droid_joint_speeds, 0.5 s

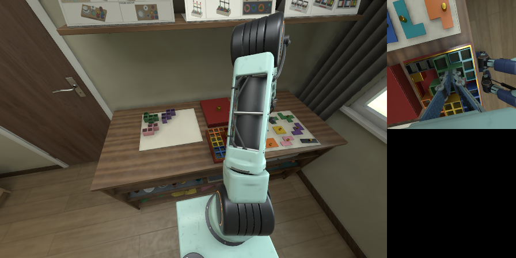R joints 10 39 -33 113 35 37 25, 390 -271 99, 1 0 -100, -100 1 -1, 6. Torso joints 381. Base. Camera -4 121 733, 63 -12 -77, -18 -98 0

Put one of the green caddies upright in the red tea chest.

[0.05, 0.07, 0.06, -0.01, 0.05, -0.06, -0.04, 1.00, 0.000, 0.000, 0.000, 0.000]
